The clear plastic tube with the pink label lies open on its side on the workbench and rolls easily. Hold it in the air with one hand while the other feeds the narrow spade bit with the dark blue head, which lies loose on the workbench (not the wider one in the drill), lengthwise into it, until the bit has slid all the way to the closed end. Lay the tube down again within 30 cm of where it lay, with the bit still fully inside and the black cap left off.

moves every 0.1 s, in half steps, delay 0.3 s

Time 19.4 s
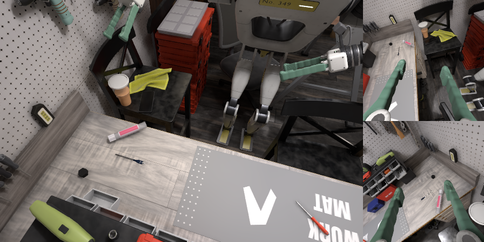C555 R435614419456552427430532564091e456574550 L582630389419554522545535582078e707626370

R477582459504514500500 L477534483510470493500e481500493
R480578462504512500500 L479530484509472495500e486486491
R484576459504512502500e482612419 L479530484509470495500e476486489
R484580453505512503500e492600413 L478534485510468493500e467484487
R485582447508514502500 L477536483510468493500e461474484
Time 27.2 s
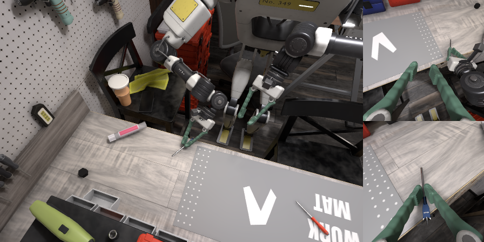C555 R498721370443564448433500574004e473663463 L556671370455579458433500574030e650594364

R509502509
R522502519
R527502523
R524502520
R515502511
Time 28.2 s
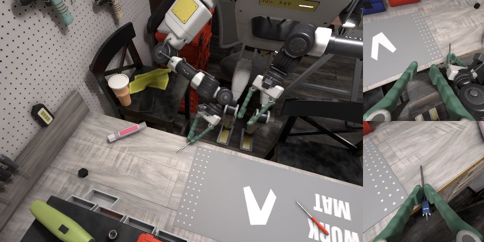C555 R504720376443564448433500574007e476666465 L556672370455579458433500574030e650594364

R422462512500508500527 L464554534496500505500e449538516
R403482514499510502500 L460558534496500505500
R396490516499510502500 L458560538497502505500
R398492516500512500500 L458558538496502505500
R398492515500512500500 L458558538495500506500
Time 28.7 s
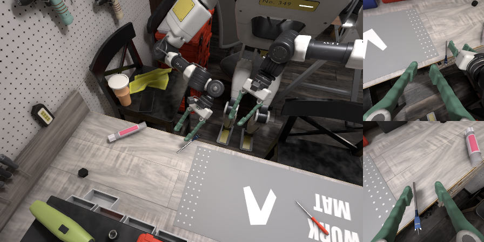C555 R490709378441565451436500577062e474670475 L548683377453576456433501574030e639597367

R398492515499510502500 L458560538495500506500e462568524
R398492516499510502500 L461560537496502505500e468564527
R398492516500512500500 L460560534496502505500e464548530
R398492516500512500500 L458560529497500505500
R398492516499510502500 L459562523497500505500
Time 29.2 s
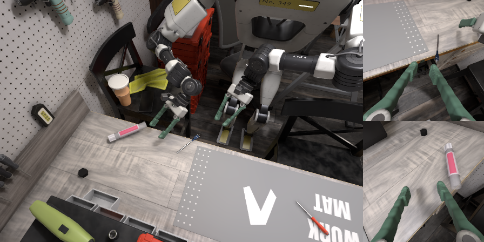C555 R462707382436564458445500583066e466666487 L536700387449572453433501574030e626612374

R403492514499510502500 L462558511e485544522
R412492514500510500500 L466552502498502504500e501550516
R433494511500508500500 L477538494e507538510
R455494508 L486524491e505520504
R478498505500502500500 L494514495e504508500
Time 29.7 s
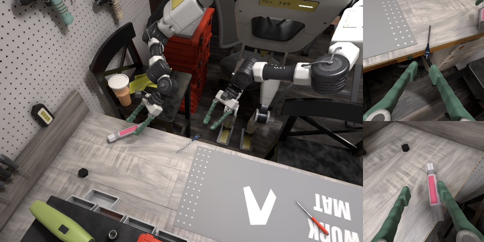C555 R434705386432564464454500589066e461661494 L525716393446569451433500574030e618625382

hold
R500500500
hold
R498502499 L499500497
R493518497 L487506490e500512504
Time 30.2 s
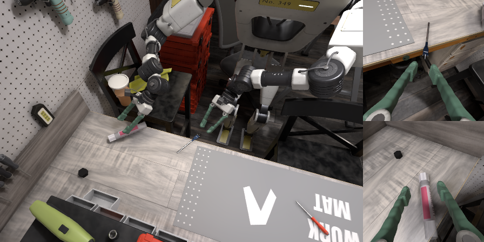C555 R426704388431565467456500590066e460659495 L522721392445568452434500575030e618631384

R485536491 L475512482500498500500e499522511
R479554488 L468516474e491518515
R476560489 L462514472500498500500e489514515
R483554494 L468510474e494518513
R490538498 L474502479e496510509
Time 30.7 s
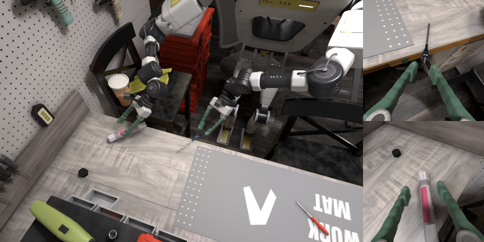C555 R423709386431564467457500590066e458657494 L519723389446568451433500574030e619633385

R498522499 L486500487
R501508498499498502500
hold
R500500500500500500466 L500500500500500500470
hold
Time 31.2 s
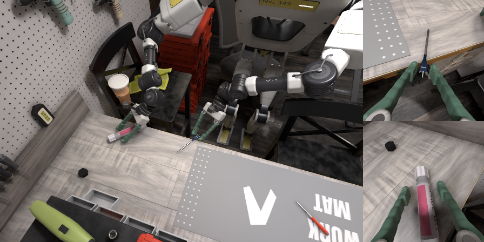C555 R420720385431564467456500590066e456654491 L512724383446569451432500574030e616636388

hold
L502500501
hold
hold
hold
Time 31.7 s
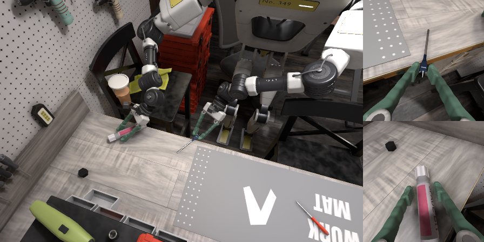C555 R420720385431564466456500590043e456654491 L512724383446569451433500574015e616636388

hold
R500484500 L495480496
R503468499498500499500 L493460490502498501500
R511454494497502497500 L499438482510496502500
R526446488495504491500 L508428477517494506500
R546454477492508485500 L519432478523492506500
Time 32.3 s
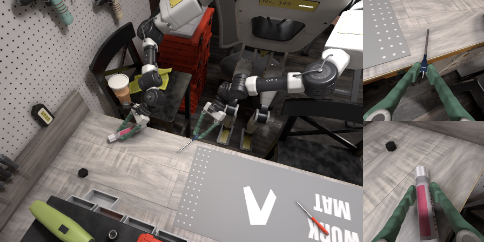C555 R420719385431564466456500590034e456654492 L512723383446569451433500574015e617636387

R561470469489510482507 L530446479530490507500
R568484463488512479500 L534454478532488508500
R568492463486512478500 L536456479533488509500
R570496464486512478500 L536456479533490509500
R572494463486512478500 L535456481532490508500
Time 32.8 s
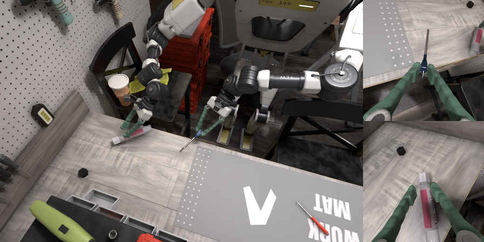C555 R429708380436569465461511591035e464663489 L515706378446574460428484568015e626631378

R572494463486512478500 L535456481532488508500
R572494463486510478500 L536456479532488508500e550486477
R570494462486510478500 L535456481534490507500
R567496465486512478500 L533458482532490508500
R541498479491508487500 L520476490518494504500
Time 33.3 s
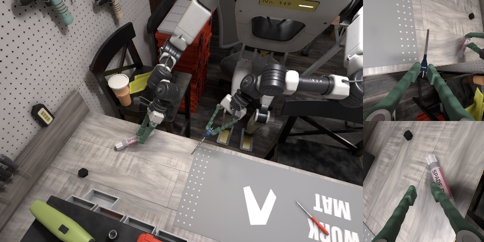C555 R449706370448577462476530592034e482677478 L525694372443579478424459551015e642630371

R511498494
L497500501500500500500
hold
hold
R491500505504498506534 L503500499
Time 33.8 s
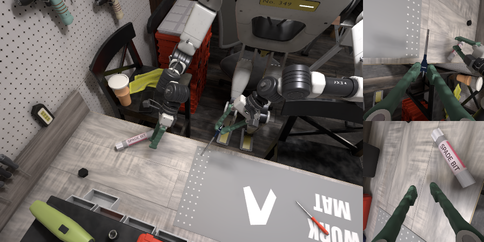C555 R462705363457580458488541590032e493681472 L532686368440580491423446535015e651628367

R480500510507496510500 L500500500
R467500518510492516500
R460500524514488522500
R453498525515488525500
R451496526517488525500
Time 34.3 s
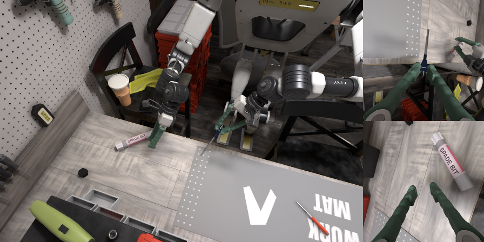C555 R460705364454579459485538591033e490680472 L532686368440579491423446536015e651628367

R450498527517486525500
R452500528517486525500
R455498525517488525500
R459498523516490523500
R467500518512492517500
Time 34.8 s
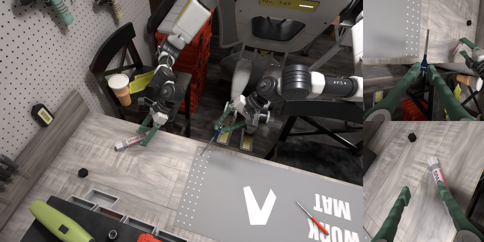C555 R447704371441572464467519593066e475672478 L532686369440579491423446536015e651628367

R477500511508494510500
R489500506
hold
R502500501500500500500
hold
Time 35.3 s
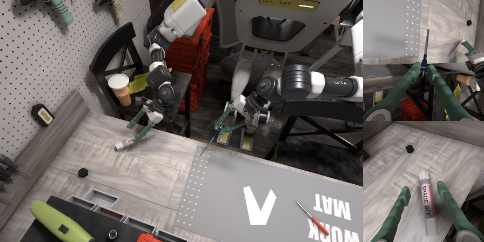C555 R437704377431564467457500590066e463661482 L532686369440580491423446536015e651628367

R500500500
R498504499
R491518496
R485536491
R477552487
